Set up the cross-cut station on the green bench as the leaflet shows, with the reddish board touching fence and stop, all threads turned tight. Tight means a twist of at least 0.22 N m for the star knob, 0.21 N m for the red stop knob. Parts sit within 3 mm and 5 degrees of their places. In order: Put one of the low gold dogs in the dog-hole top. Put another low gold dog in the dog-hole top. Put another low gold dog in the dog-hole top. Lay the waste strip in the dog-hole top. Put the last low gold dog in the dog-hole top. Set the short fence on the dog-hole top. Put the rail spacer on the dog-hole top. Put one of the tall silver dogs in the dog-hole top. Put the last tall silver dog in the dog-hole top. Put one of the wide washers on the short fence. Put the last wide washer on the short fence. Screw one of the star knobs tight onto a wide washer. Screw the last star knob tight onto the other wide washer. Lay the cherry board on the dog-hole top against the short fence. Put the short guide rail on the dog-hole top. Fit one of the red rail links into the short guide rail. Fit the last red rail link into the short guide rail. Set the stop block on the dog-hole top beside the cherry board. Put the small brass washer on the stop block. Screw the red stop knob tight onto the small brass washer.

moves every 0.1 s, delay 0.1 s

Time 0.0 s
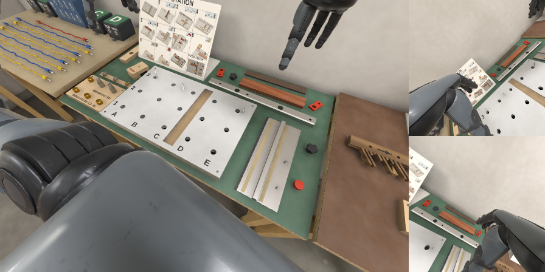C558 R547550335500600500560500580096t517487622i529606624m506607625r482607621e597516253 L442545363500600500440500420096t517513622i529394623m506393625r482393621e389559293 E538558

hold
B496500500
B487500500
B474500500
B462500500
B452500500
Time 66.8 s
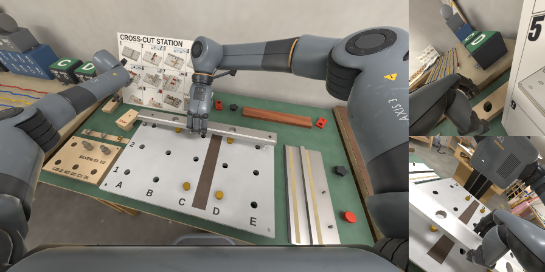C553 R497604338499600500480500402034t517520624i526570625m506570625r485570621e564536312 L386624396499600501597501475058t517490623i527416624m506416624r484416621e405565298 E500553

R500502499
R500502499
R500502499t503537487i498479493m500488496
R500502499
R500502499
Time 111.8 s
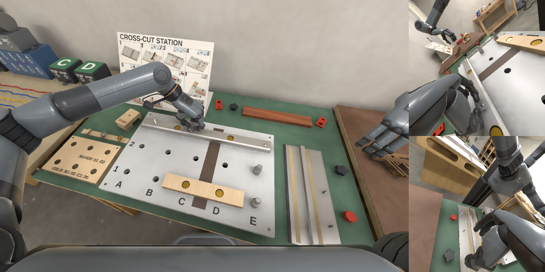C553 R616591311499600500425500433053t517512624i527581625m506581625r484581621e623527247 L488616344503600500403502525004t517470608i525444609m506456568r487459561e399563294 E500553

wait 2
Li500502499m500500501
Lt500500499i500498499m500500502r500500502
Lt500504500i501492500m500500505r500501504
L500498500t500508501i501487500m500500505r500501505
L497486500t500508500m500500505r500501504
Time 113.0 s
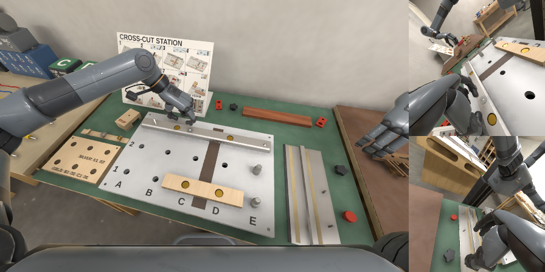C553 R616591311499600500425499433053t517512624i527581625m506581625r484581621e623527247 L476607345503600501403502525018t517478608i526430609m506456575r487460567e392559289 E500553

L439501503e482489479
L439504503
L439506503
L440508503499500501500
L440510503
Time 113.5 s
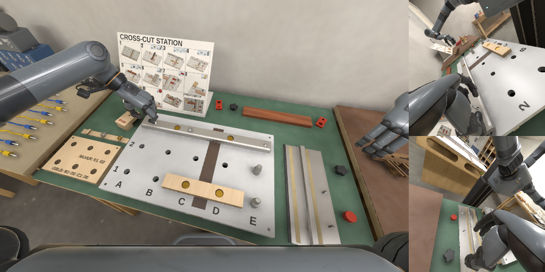C553 R616591311499600500425500433053t517512624i527581625m506581625r484581621e623527247 L442608346502600500403502525018t517478608i526430609m506456575r487460567e382554276 E500553

L440511504
L441513503499500501500e497498495
L442515503
L446519503
L454524503500500502500
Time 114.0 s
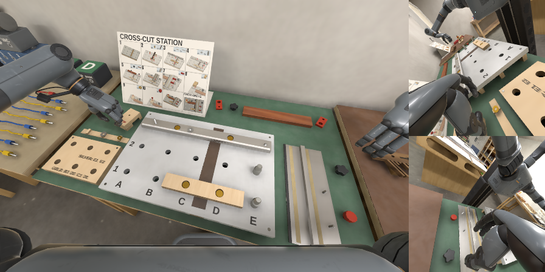C553 R616590311499600500425500433053t517512624i527581625m506581625r484581621e623527247 L409614348502600499403502525018t517478608i526430609m506456575r487460567e379554272 E500553

L471526502
L486523500
L496513500
L500504500
hold
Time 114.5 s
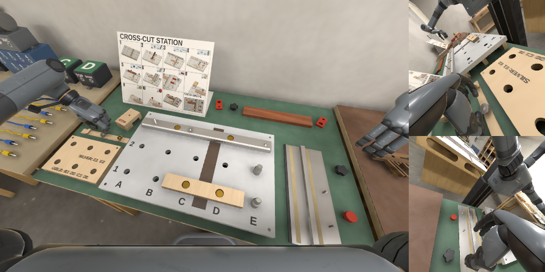C553 R616590311499600501425500433053t517512624i527581625m506581625r484581621e623527247 L395625348500600499403501525018t517478608i526430609m506456575r487460567e381559274 E500553

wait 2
Ri500501500m500499500
Rt500494501i501507501m500489495r500494498
Rt500485501i502516501m500471480r502477489
Rt500479499i502520499m500465461r503461466
Rt500481497i502517497m500475458r502466452
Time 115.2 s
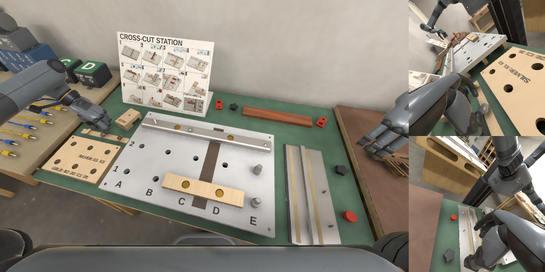C553 R616590311499600501425500433056t517506625i527589626m506569619r485573618e623527247 L395625348500600499403500525018t517478608i526430609m506456575r487460567e381559274 E500553

Ri501509498m500490473r501482458
Rm500497490r500498480
Rm500500495r500499494
Rr500500497
R500501500t500507502i500498501 L500501500
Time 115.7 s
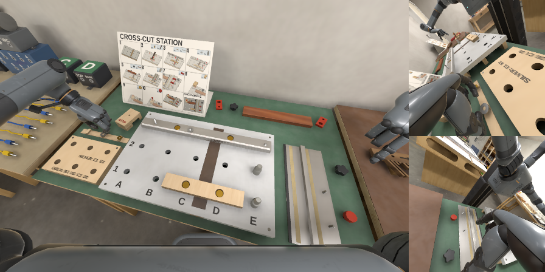C553 R616590311499600500425500433070t517488622i529605624m506543578r487540569e623527247 L395625348500600499403500525018t517478608i526430609m506456575r487460567e381559274 E500553

R500509500t500514502i499493501 L500506500
R500521500t500518502i499489501 L501513500499500500500
R500533500i499488500 L501515500
R500542500t500510500i499488500 L501513501t500498500i500502500
R501545500t500505500i499488500 L500508500t500493500i499507500
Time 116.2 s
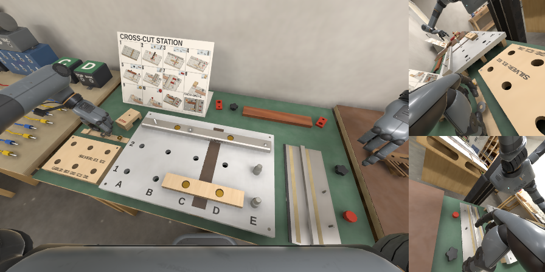C553 R616599311499600500425499433049t517504624i528594625m506544575r487540567e623528249 L396630348500600498403500525018t517478608i526430609m506456575r487460567e382561275 E500553

R501542500t500506499i499494500 L500503500t500488500i499512500
R500534500t500505499i500497500m500500499 Li499511500
R500524500t500499500i500499500 L500500500t500493500i499505500
R500513500t500498500 Lt501504499i500501498
Rt500502500i500495500r500500499 Lt502502498i500503497m500500497r500500498
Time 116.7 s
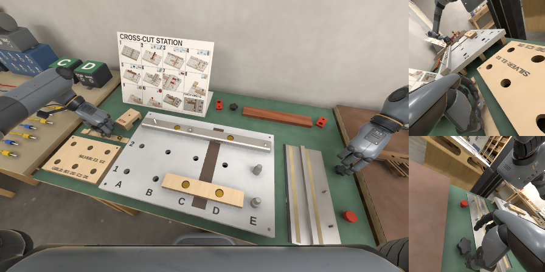C553 R616620311499600500425499433036t517512623i527584625m506544575r487540567e622531256 L396632349500600498403500525006t516470609i525438610m506456575r487460567e382562275 E500553

R499500500t500502500i500497500r500501500 Lr500500497
Rt500503500i500497500 Lt501497499i500504499m500500497
Rt500499500m500500501r500500501 Lm500500497r500500497
Rt500501500i500497500m500499500 Lm500500497r500500497
Ri500499500 L500499500m500500497
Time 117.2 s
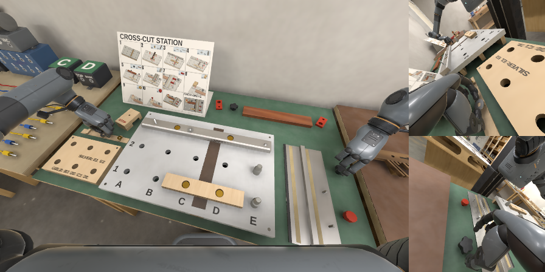C553 R616621311499600500425500433033t517512623i527580625m506544574r487541567e623531256 L396632349500600498403500525008t517472607i525440609m506456571r487460563e382562275 E500553

Rt500501500i500501500 L500497500t500497499i500504499m500500497r500499498
L503486500m500500497r500499498e497490498
Ri500501500m500501500 L508474499
L523468496
L539467494
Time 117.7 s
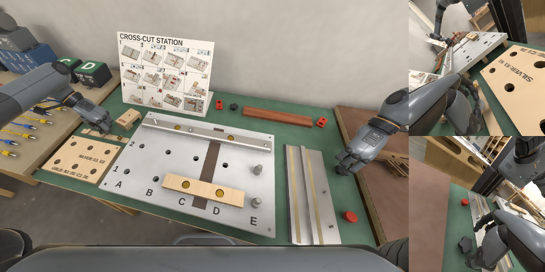C553 R616621311499600500425500433033t517513623i527580625m506543574r487540567e623531256 L397626348500600498403500525006t517471607i525441609m506456567r487459560e381559274 E500553

L550472493
L555478492
L558482491e500491501
L559485491
L559487491
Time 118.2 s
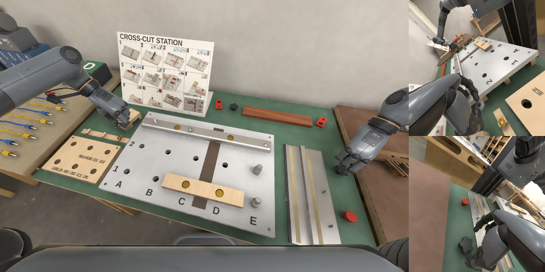C553 R616621311499600500425500433033t517513623i527580625m506544574r487540567e623531256 L424612345499600498403500525006t517471607i525441609m506456566r487459560e379553271 E500553

L559489491
L559489492
L559490491e511504517
L560492491501501499500e514504520
L560493491e517503523
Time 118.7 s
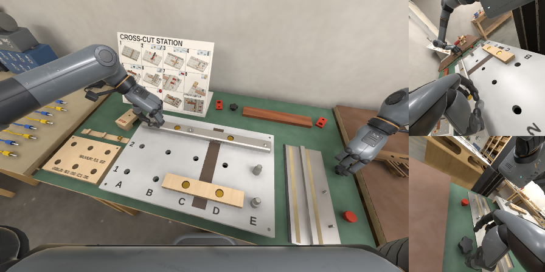C553 R616621311499600500426500433033t517513623i527580625m506544574r487540567e623531257 L457606340499600498403500525006t517471607i525441609m506456566r487459560e383555278 E500553

L560493491500500499500
L560494491
L560495491
L559496491
L560497490e535502526
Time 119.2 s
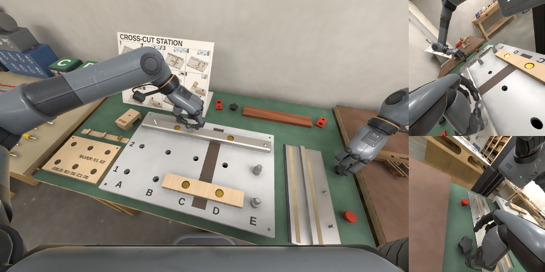C553 R616621311499600501425500433033t517513623i527580625m506544574r487540567e623531256 L490602335500600498403500525006t517471607i525441609m506456566r487459560e396558293 E500553

L560498491e539501525
L561499491e543503523
L560501491e545502520
L560503491e545501516
L559506492e548501513
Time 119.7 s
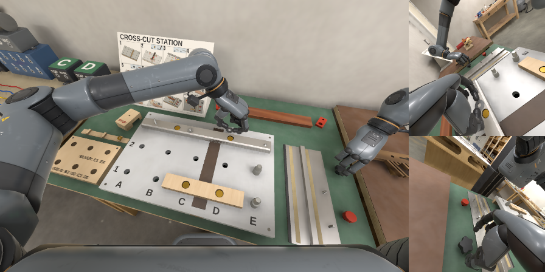C553 R616621311499600501425500433033t517513623i527580625m506544574r487540567e623531256 L524602330499600498403500526006t517471607i525441609m506456566r487459560e419559307 E500553

L555513492
L549520493
L534524496
L516524498
L504517501
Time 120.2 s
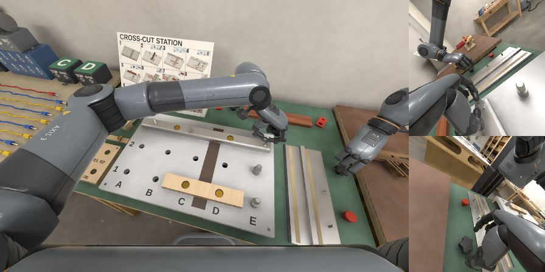C553 R616621311499600501425500433033t517513623i527580625m506544574r487540567e622531256 L551610326499600498403500526006t517471607i525441609m506456566r487459560e443562311 E500553

Lr500499499
Lt500499500
Li500503499m500500501r500499500
L500500500r500500501
Lm500500502r500501502
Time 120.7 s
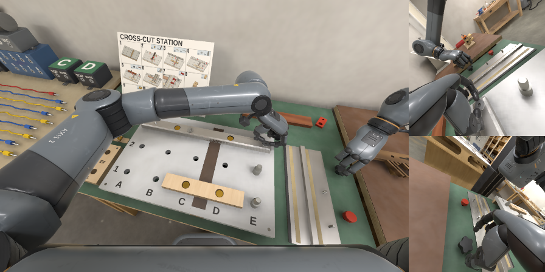C553 R616621311499600501425500433033t517513623i527580625m506544574r487540567e623531256 L553614326500600498403501525006t517471608i525441609m506456567r487458559e444564311 E500553

hold
hold
L500500500501500499500
L501500501502500498500
L501501501502500498500
L501503500
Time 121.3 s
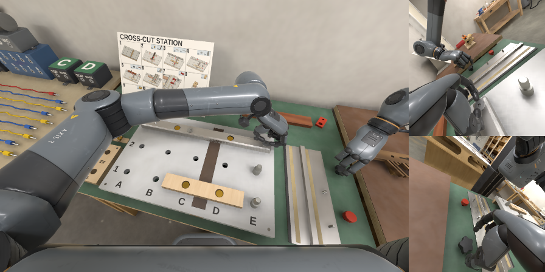C553 R616621311499600500425499433033t517513623i527580625m506544574r487540567e623531256 L553614326502600500403502525006t517471608i525441609m506456568r487459561e444564310 E500553

L500504500
L500504500
L500503500
L500503500
L500503500
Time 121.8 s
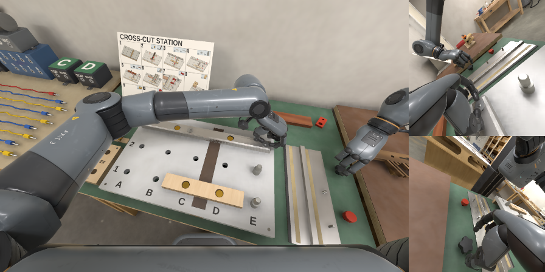C553 R616621311499600500425500433033t517513623i527580625m506544574r487540567e623531256 L553616326503600501403502525006t517471608i525441609m506456568r487459561e443565310 E500553

hold
hold
R501508499 L499501500i500501499
R502516498t500503500i500497500 Lt500499500i500501500
R501517499t500508500i499492500 L500501500t500501500i500499500
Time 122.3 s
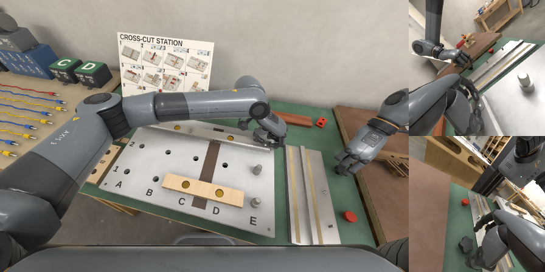C553 R616622311499600501426499433033t517513623i527580625m506544574r487540567e623532257 L553617326503600501403502525006t516471608i525441609m506456568r487459561e444566310 E500553

R500514499t500512500i499488500 L499498500t500502500i500498500
R500508500t500511500i499488500 L496486500t500503500i500497500
Rt500510500i499489500 L489472499t500504500i500497500e488485503
Rt500499500i500497499 L472467498t500507501i501491500m500500502r500500502
Rt501504499i500493498m500500498r500500498 L455470497t501505500m500500504r500501504
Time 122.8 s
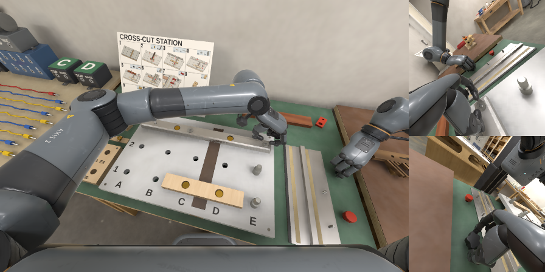C553 R617628311499600500425499433019t517522624i526570626m506544574r487540567e622533259 L551611326503600501403502525010t516474608i525438609m506456568r487459561e441562311 E500553

Rt502510497i499488496m500500497r500500497 L444477497t501502500m500500505r500501504
Rt502513497 L439483498m500500504r500500504
R500500500t502515497i499487497m500500497r500500497 L437486497e447492481
Rm500500497r500500497 L437488496e448489476
Rm500500497 L437490497m500500501r500500501
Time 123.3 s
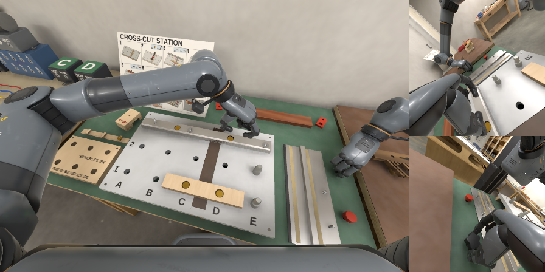C553 R617629311499600500425499433018t516522623i525569625m506544571r487540564e622533259 L521598325503600501403503525018t517478608i526430609m506456574r487460566e413558304 E500553

Ri499486496m500500497r500500497 L436492497499501502500
R500498500 L436493497
R499494500500499500500m500500497r500500497 L436493497
R495483501500498500500 L436493497498500501500e464483458
R488472502500496500500e501497495 L436493497e470479457
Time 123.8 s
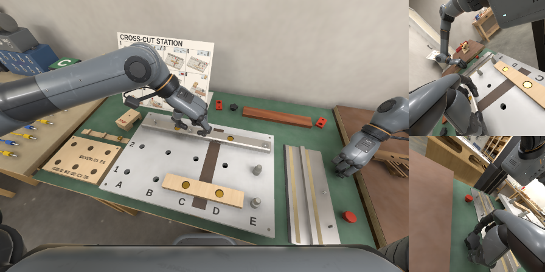C553 R617628311499600500426499433018t516522623i525569625m506544567r487540560e622533259 L487594323502600501403502526018t517478608i526430609m506456575r487460567e388553285 E500553

R472469507500490500500m500500497r500501498e499493496 L436494496e475478456
R455471512500485500500e496492507 L436495497499501501500e481477457
R445474515500482500500 L435495498
R442476515500481500500m500501499r500501499 L435495498
R442478514500481500500 L436496497
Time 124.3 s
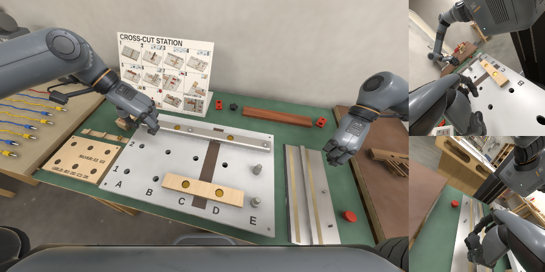C553 R598612315499600501442500419018t516522623i525569625m506544563r487541557e621529260 L452590321502600500403502526018t517478608i526430609m506456575r487460567e375540260 E500553

R441479514500480500500 L436496497499500501500
R440481515500480500500e479492540 L435495497
R440484516499480500500e473491543 L435496498
R442491515499481500500 L435497498499500501500
R447499513500482501500 L436497497
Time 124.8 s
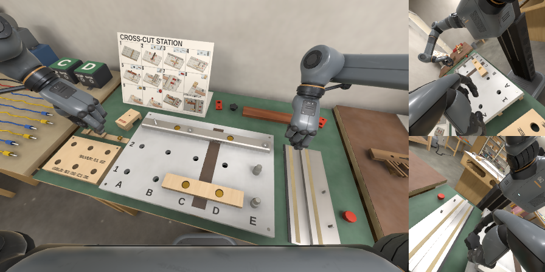C553 R565601323500600500477500403018t516522623i525569625m506545563r487542556e611526280 L417588319501600500403501526018t517478608i526430609m506456575r487460567e375528244 E500553

R465511509501488501500 L438498497499501501500
R485519504501495501500 L442498497
R497514501 L455498497499500501500
R500505500500500500500 L469499498
L483500499
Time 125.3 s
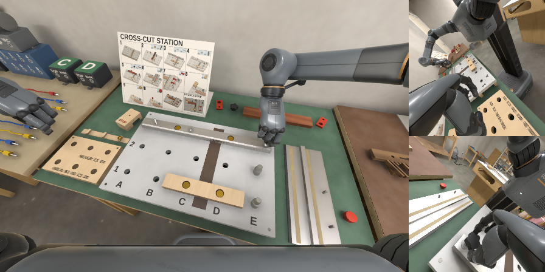C553 R549606327499600500495500400018t516522623i525569625m506545563r487542556e601528293 L386586317501600499403501526018t517478608i526430609m506456575r487460567e376527242 E500553

hold
hold
hold
hold
R501501499
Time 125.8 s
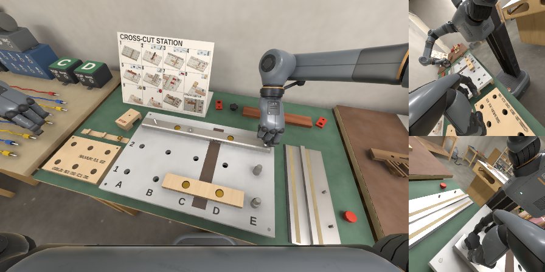C553 R549606327499600500495500400018t516522623i525569625m506545563r487542556e600528293 L382586317500600498403501526018t517478608i526430609m506456575r487460567e375528243 E500553

R502502498
R502503498
R501504499
R500505500
R500505500
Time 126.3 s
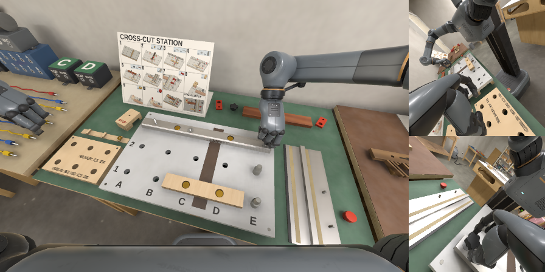C553 R550608326499600500495500400018t516522623i525569625m506545563r487542556e601528293 L382586317500600498403501526018t517478608i526430609m506456575r487460567e375528243 E500553

R500503500
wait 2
Rt504514497r500501500
hold
R501501500t502507499i499493499
Rt499500500i500499500r500499500
Rt500499500i500501500r500499500
Rt500498500i500501500
R495500505t500498500i500502500
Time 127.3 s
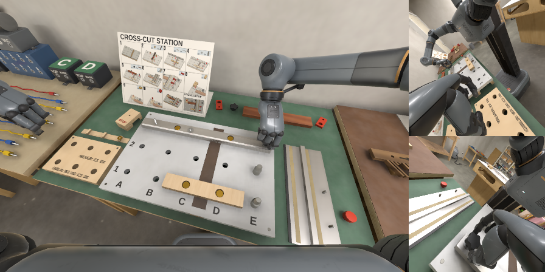C553 R550609326499600500495500400021t515521623i526570625m506545563r487542556e601529293 L382586317500600498403501526018t517478608i526430609m506456575r487460567e375528243 E500553

R484499514500501501500t500497500i500503500
R481498521t501496500i501505499m500499504r500499504
R489498525i500501499m500500506r500498506
R501499524m500500506r500499508
R513500520i500495499m500500506
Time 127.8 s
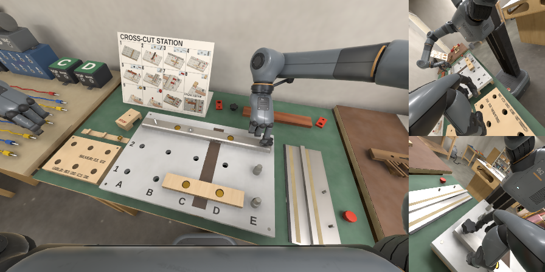C553 R544608335499600499494499400031t516517623i527583625m506545567r487540561e595531299 L382586317500600499403501526018t517478608i526430609m506456575r487460567e376528243 E500553

R523500512i499493499m500500505r500500504e502498498
R529501501m500499505e509495492
R526502488r500500502
R516502478i500506501r500500501 L502499500
R503501475i501508502m500500501 L500499499
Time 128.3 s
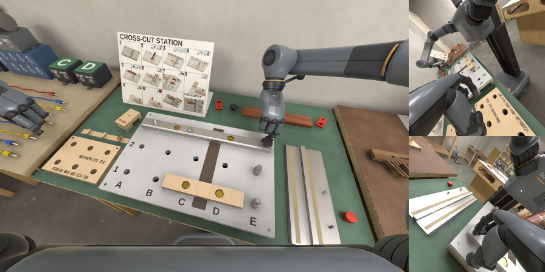C553 R554608336498600500494500400024t516516623i526570623m506544574r487540566e596530297 L382586317500600498403501526018t517478608i526430609m506456575r487460567e375528243 E500553

R490500477i501509502 L498500498
R481500484i501507501
R475500494 L498501499
R476499506i500501500
R482500515i500498500
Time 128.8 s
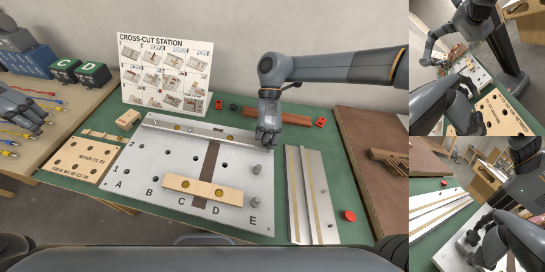C553 R547609329499600500495500400030t516516623i527581625m506544575r487540567e599529295 L381586317500600499403501526018t517478608i526430609m506456575r487460567e375528243 E500553

R492500520i500497500
R504500522i500495500 L501499501
R514500519i499493500
R523500511i499493499
R528501500i500497499 L503499500
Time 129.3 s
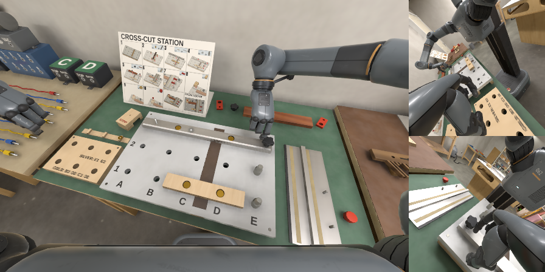C553 R547608339498600500494499400027t516516623i526575625m506544575r487540567e594532300 L382586317501600498403501526018t517478608i526430609m506456575r487460567e376528243 E500553

R526502488i500501500e515494487
R516502479i500505501e516493485 L502499499
R503501475i501508501e514494486
R490501477i501510501e507495492 L498500499
R481500483i501510501
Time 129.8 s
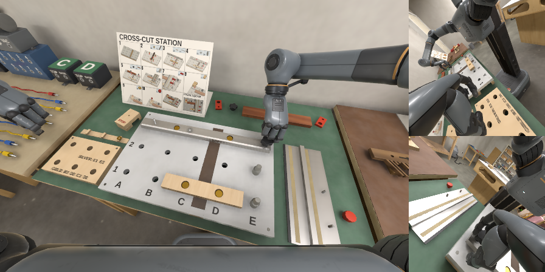C553 R554609332499600500494500400025t516516623i526571624m506544575r487540567e599530294 L382586317500600498403501526018t517478608i526430609m506456575r487460567e375528243 E500553

R474499493i501507501 L497501499
R475499505
R482500515i500498500
R493500521i500497500
R505500521i499495499 L502499501
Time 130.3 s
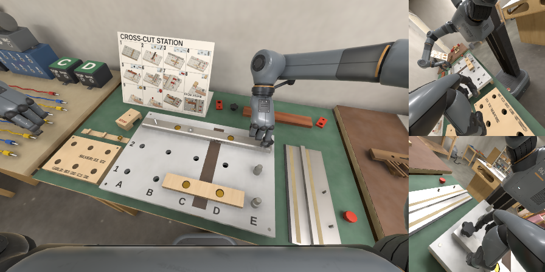C553 R544609333499600499494499400031t516516623i527583625m506544575r487540567e596530298 L381586317500600498403501526018t517478608i526430609m506456575r487460567e375528243 E500553

R515500518i499492499
R517500512i499493499
R513501504i500497500
L502499500
Ri500502501
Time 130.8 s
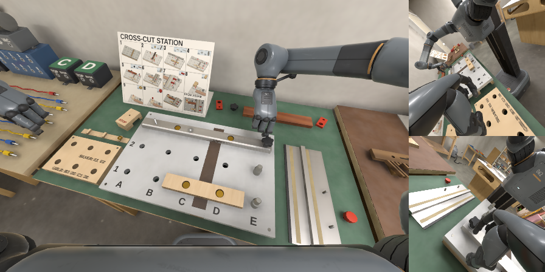C553 R547608340498600500494499400026t516516623i526572624m506544575r487540567e593532300 L382586317500600498403501526018t517478608i526430609m506456575r487460567e375528243 E500553

R502501499i500504501
R504502498i500505501 L500500499
R514502494i500505500
R521503489i500506500
R518503481i501509501
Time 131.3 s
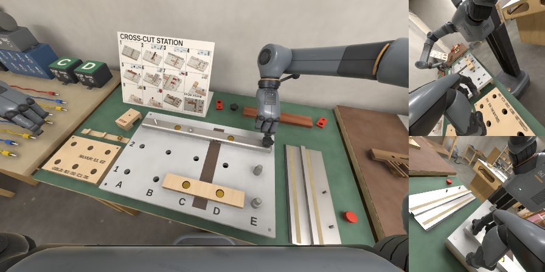C553 R551608339499600500494500400025t516516623i526570624m506544575r487540567e595531298 L382586317500600498403501526018t517478608i526430609m506456575r487460567e376528243 E500553

R509503475i501511501
R495502474i501514501
R484500480i501510500 L498500499
R477499490e494495504
R477500501i500501500e488498510 L498500500
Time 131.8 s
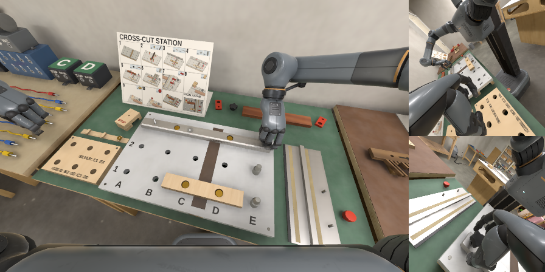C553 R550609329499600500494500400031t516516623i527583625m506544575r487540567e600530294 L381586317500600499403501526018t517478608i526430609m506456575r487460567e375528243 E500553

R482501512i499495500
R491500519i499494500 L501500501
R501499522i499493500
R511500520i499493500 L501500500
R521501514i499491500
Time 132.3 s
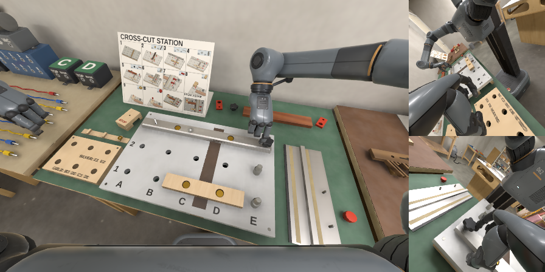C553 R544609336498600499494499400031t516516623i527582625m506544575r487540567e594531299 L382586317500600499403501526018t517478608i526430609m506456575r487460567e376528243 E500553

R529502504i499493499
R529503491 L505498501
R521503481i500504500 L503498500
R507502476i501508501
R494501476i501509502 L498500498
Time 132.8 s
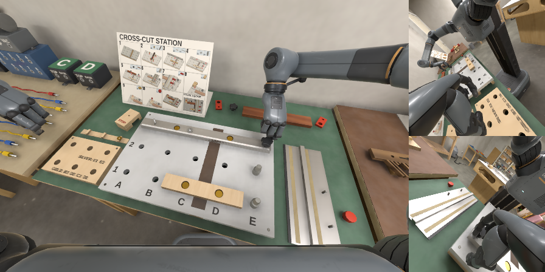C553 R554609335499600500494500400024t516516623i526569624m506544575r487540567e598531296 L382586317500600498403501526018t517478608i526430609m506456575r487460567e374528243 E500553

R484500482i501509501
R477500490i501508501 L498501499
R476500501e488498510
R479500510
R488500517i500498500
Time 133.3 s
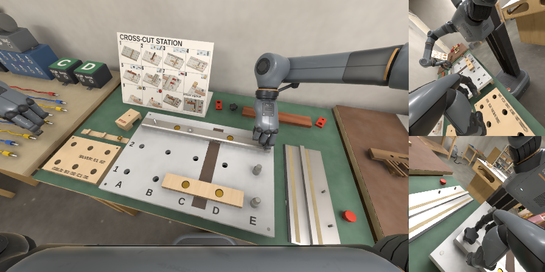C553 R545610330499600500495500400030t516516623i527581625m506544575r487540567e598530296 L381586317500600499403501526018t517478608i526430609m506456575r487460567e375528243 E500553

R498500520i500497500
R509500520i499495500 L502499500
R518500517i499493499
R525500508i499494499
R528501497 L503499501
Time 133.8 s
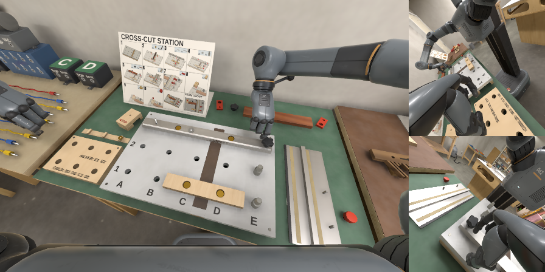C553 R547609339498600500494499400027t516516623i526574625m506544575r487540567e593532300 L382587317501600498403501526018t517478608i526430609m506456575r487460567e376528243 E500553

R524502486
R515502479i500506501
R503501476i501508501
R492501477i501508501 L498500499
R484500483i501507501 L498500499
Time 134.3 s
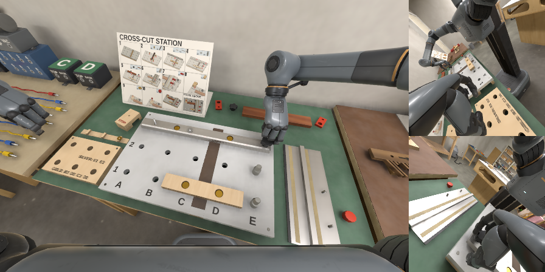C553 R554610331499600500494500400026t516516623i526573624m506544575r487540567e600530294 L382586317500600498403501526018t517478608i526430609m506456575r487460567e375528243 E500553

R481500489
R490501491 L499500499
R500502492i500499500
Ri500497500
R503500498 L502500501
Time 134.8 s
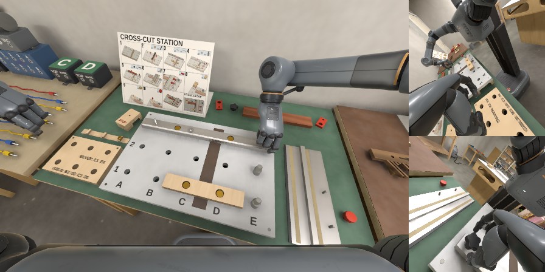C553 R549610326499600500494500400029t516516623i526579625m506544575r487540567e601530293 L381586316500600498403501526018t517478608i526430609m506456575r487460567e375528243 E500553

R501500499 L501500501
hold
hold
hold
R501500500500507500500e502497497
